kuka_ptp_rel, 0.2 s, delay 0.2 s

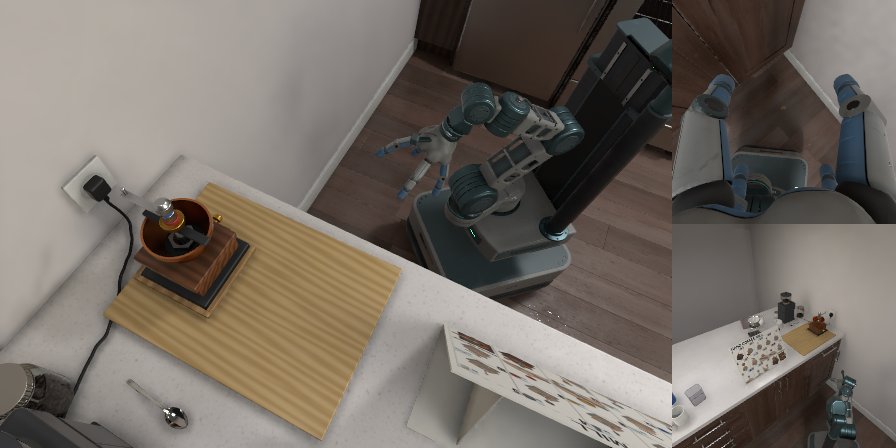R joints -18 17 -50 119 22 82 104, 414 10 763, 47 -5 -88, -53 -81 -24, 160, tips 0 -93 158, 94 0 158, 0 93 158, -94 0 158. Torso joints 154. Base. Camera 790 640 1699, -13 -48 -87, -97 25 1

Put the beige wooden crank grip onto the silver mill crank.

SET_torso({t1 -18.0})
